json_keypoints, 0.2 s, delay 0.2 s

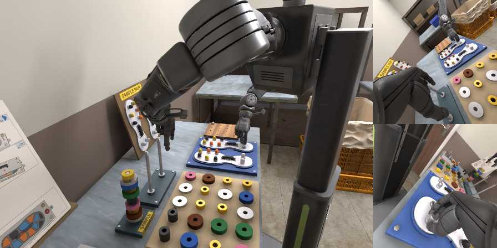R 241 -143 41, 0 0 -100, -27 96 0, 11, tips 12 24 104, 20 49 105, 5 46 104, -8 34 50, -18 33 46. L 263 341 238, 0 0 -100, -54 84 0, 38, tips 13 -5 104, 12 -73 105, 5 -36 63, -9 -33 55, -18 -33 50. Base. Camera -195 780 572, 61 -69 -40, -76 -65 -3
{"right": {"points": [240.6, -142.4, 161.1, 245.1, -157.7, 41.2, 236.7, -127.9, 41.1], "thumb": [11.6, 24.2, 104.0], "index": [20.0, 49.2, 105.0], "middle": [4.7, 46.5, 104.3], "ring": [-8.0, 33.8, 50.3], "little": [-17.6, 33.0, 45.5]}, "left": {"points": [263.2, 341.7, 357.8, 247.6, 365.6, 237.8, 278.6, 316.9, 237.9], "thumb": [12.6, -4.6, 104.3], "index": [12.4, -73.5, 105.2], "middle": [5.5, -36.2, 62.6], "ring": [-8.8, -33.4, 55.2], "little": [-18.3, -32.6, 49.9]}, "base": [0.0, 0.0, 0.000]}

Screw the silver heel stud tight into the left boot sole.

{"right": {"points": [239.2, -143.0, 160.8, 237.6, -152.6, 40.8, 242.3, -133.1, 40.8], "thumb": [15.6, 42.2, 98.0], "index": [18.1, 40.2, 101.3], "middle": [4.7, 39.7, 101.3], "ring": [-8.0, 34.8, 47.7], "little": [-17.7, 34.2, 43.0]}, "left": {"points": [263.4, 341.7, 357.8, 247.8, 365.5, 237.8, 278.7, 317.1, 237.9], "thumb": [12.2, -3.9, 104.3], "index": [12.2, -74.2, 105.3], "middle": [5.5, -36.2, 62.7], "ring": [-8.8, -33.4, 55.3], "little": [-18.1, -32.6, 50.0]}}
